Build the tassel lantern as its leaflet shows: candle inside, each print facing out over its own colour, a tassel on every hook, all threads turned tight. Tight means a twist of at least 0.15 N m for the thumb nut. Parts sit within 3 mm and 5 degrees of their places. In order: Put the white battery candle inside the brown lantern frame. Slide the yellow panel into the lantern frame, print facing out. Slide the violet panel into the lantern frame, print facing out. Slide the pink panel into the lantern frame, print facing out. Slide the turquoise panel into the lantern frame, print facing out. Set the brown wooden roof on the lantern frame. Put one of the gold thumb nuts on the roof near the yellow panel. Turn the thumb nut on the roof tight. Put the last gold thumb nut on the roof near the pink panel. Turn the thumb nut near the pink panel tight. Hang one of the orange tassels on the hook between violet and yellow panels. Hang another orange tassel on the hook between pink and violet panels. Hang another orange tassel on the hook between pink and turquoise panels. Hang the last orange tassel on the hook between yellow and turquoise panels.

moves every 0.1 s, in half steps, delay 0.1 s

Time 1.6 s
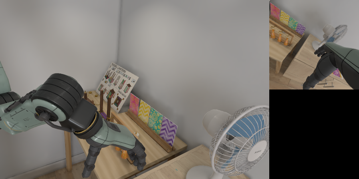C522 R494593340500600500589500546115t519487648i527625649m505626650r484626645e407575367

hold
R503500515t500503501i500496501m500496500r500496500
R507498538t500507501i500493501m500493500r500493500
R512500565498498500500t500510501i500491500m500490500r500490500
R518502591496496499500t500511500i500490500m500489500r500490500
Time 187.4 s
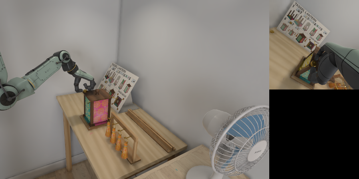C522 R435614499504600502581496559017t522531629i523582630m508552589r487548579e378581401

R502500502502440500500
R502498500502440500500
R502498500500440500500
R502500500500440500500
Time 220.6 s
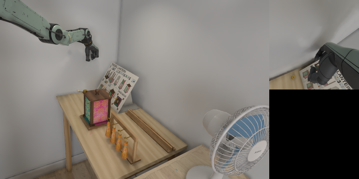C522 R421591597502600504530496595018t522530629i523583631m508552589r487548580e396529481

R500542500e500542498
R500550500e500544500
R500554500e500544500
R500550500e500544500
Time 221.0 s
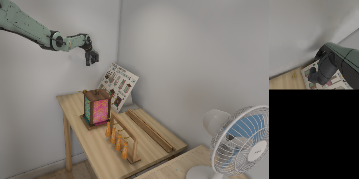C522 R421601597502600504530496595018t522530629i523583631m508552589r487548580e396538481

R500548498e500546500
R500544500e500546498
R500546500e500544500
R500544500e500544500
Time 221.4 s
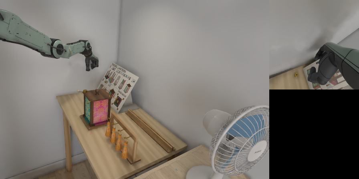C522 R421611597502600504530496595018t522530629i523583631m508552589r487548580e396547481

R500544500e500546498
R500544500e500546498
R500544498e500546498
R500540500e500544498
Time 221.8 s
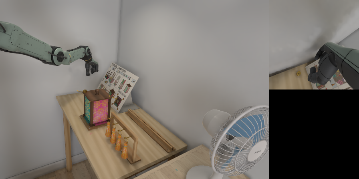C522 R421621597502600504530496595018t522530629i523583631m508552589r487548580e396557481

R500540500e500544500
R500542500e500544500
R500544500e500546500
R500546500e500544500
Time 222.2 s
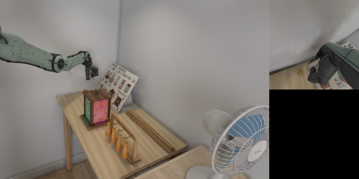C522 R421631597502600504530496595018t522530629i523583631m508552589r487548580e396567481

R500544500e500546498
R500542500e500546498
R500546498e500546498
R500544498e500544498
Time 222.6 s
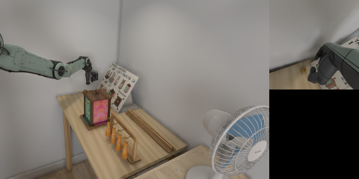C522 R421641597502600504530496595018t522530629i523583631m508552589r487548580e396577481

R500542500e500542500
R500540500e500542500
R500540500e500542500
R500536500e500544498
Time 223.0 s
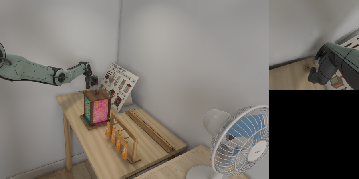C522 R421650597502600504530496595018t522530629i523583631m508552589r487548580e396587481

R500528500e500544498
R500520500e501528496
Re500510498
R500502500
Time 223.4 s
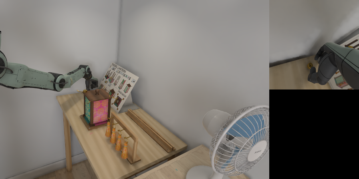C522 R421656597502600504530496595018t522530629i523583631m508552589r487548580e396595481

hold
hold
hold
R500514500
R498526500
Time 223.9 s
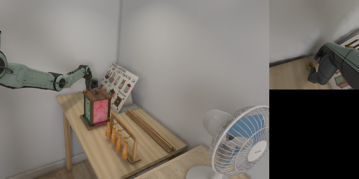C522 R421656598502600504530496595018t522530629i523583631m508552589r487548580e396595481

R498530500
R500530502
R500522500
R500514500
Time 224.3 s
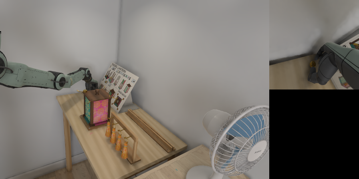C522 R421662598501600504530496595018t522530629i523583631m508552589r487548580e396593482

hold
R500504500
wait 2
Rt500503500i500496500
Rt500507500i500493500
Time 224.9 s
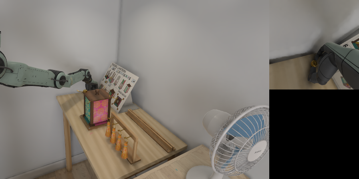C522 R421663598501600504530496595018t522531629i523583631m508552589r487548580e396591483

Rt500510500i501490500
Rt501500500i500499499
Rt501501499i501499499m500500498r500500497
Ri501498498m500500496r500500496
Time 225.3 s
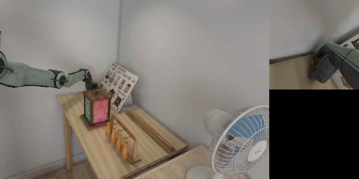C522 R421663598502600504530496595008t522537629i523576631m508552589r487548580e396591483

Rt500502499
Rt500503499i500496499m500500496r500500496
Rt500503500m500500496
Rm500500496r500500497
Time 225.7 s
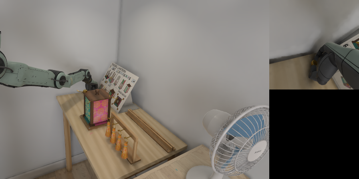C522 R421664598501600504530496595008t522537627i524575630m508552585r487548575e396592483

Rm500500496r500501497
R500500500t501504499m500500496r500501497
R500494500i501496499m500500496r500501497e499498496
R500484500e499488496
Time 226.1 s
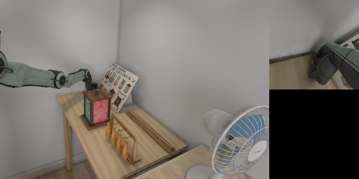C522 R420664598501600504530496595007t522537628i524575630m508552579r487549571e396592483

R500470500m500501498r500501498e498474498
R500460500e500466498
R500454500e499468496
R500454500m500501499r500502499e499472496
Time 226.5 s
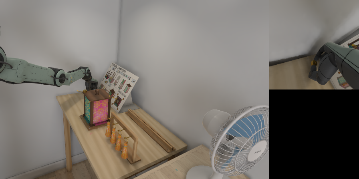C522 R420658598502600504530496595008t523537628i524575630m508553576r487550569e396587483

R500462500e498470498
R500470498e500468498
R500466498e500466498
R500464500e500462500
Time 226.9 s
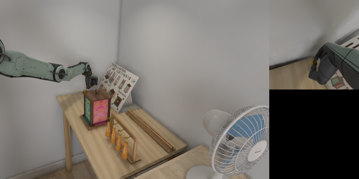C522 R420649598502600504530496595008t523537628i524575630m508554575r487552568e396581482

R500466500e500462500
R500466500e500464500
R500464500e500466498
R500466500e500466498
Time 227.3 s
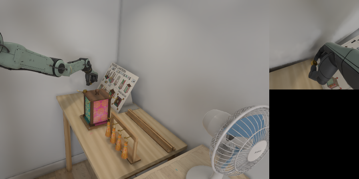C522 R421642598502600504530496595008t523537628i524575630m508554575r487552568e396573482

R500466500e500468498
R500468500e500470498
R500468500e500470498
R500470498e500468498
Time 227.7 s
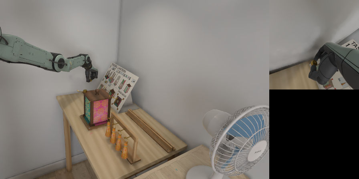C522 R421634598502600504530496595008t523537628i524575630m508554575r487552568e396566482

R500466498e500466498
R500464500e500464498
R500466500e500464500
R500466500e500466500
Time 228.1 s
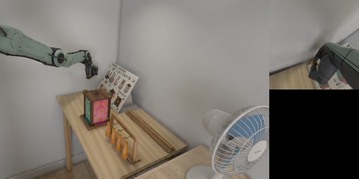C522 R421627598502600504530496595008t523537628i524575630m508554575r487552568e396558482

R500468500e500466500
R500468500e500466498
R500466500e498468498
R500468500e500468498
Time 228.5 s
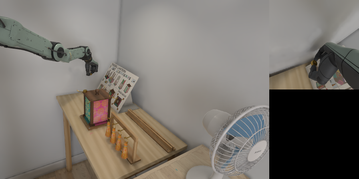C522 R421620598502600504530496595008t523537628i524575630m508554575r487552568e396551482

R500470498e500468498
R500466500e500466498
R500464500e500466498
R500466500e500466498
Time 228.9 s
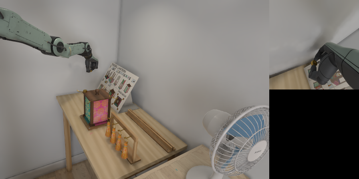C522 R421613598502600504530496595008t523537628i524575630m508554575r487552568e396544482

R500468500e498468498
R500468500e498470498
R500468500e498470498
R500470498e500468498
